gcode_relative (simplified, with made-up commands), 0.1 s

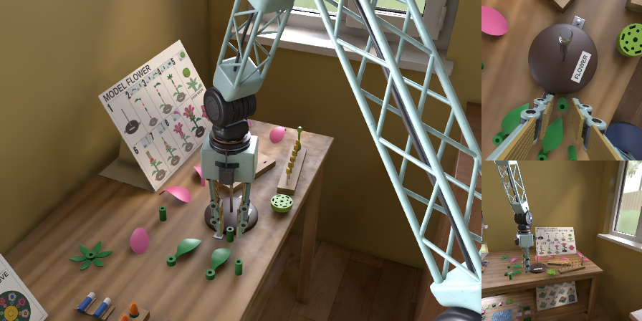R 582 -350 46, 0 0 -100, -97 -25 0, 34. Base. Camera 181 591 943, 31 -77 -57, -93 -38 1

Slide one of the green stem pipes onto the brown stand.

G91 G1 X0.0 Y0.0 Z0.0 A0.0 B0.0 C0.0 S10.4
